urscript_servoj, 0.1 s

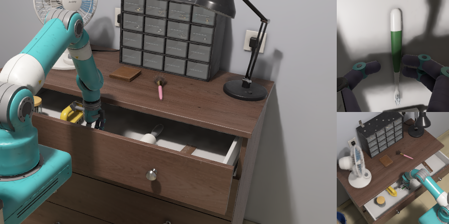R joints -5 60 92 -8 25 0, 514 37 713, 12 0 -99, 99 0 12, 27, tips 0 -23 110, 10 18 109, -10 18 109. Torso joints 522. Camera -600 -616 1463, 85 29 -44, 36 -93 8
servoj([-0.0852, 1.0487, 1.5975, -0.1311, 0.4297, -0.0081])
rq_move(190)
set_thumb([0.000, -0.023, 0.110])
set_index([0.010, 0.018, 0.109])
set_middle([-0.010, 0.018, 0.109])
set_torso([0.522])

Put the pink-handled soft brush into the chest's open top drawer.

servoj([-0.0869, 0.8889, 1.7207, -0.1464, 0.4726, 0.0034])
rq_move(196)
set_thumb([0.000, -0.021, 0.109])
